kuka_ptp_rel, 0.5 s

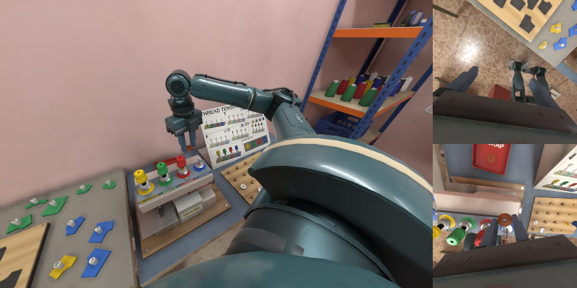R joints 86 67 -73 110 94 -103 45, 414 -319 1028, -1 1 -100, -2 -100 -1, 31. L joints -6 114 25 123 120 -91 40, 323 329 1112, 0 0 -100, 0 -100 0, 110. Torso joints 398. Base. Head -51 37. Camera 84 -68 1340, 50 -62 -60, -78 -63 0

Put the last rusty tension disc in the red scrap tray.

R: PTP_REL {A1 -5.44, A2 -12.17, A3 -4.74, A4 -23.43, A5 -8.86, A6 9.17, A7 -45.25}
R: GRIP(25.0)
L: PTP_REL {A1 -0.31, A2 -0.37, A3 0.22, A4 0.19, A5 -0.36, A6 -0.05, A7 0.21}
SET_torso({t1 1.8})
